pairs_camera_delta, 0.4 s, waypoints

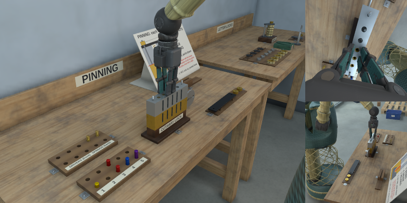R 50 -48 940, 1 89 46, 77 29 -57, 20. Camera 564, -1 -89 -46

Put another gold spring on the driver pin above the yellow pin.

position x=-1 y=-13 z=-7 grip=-1
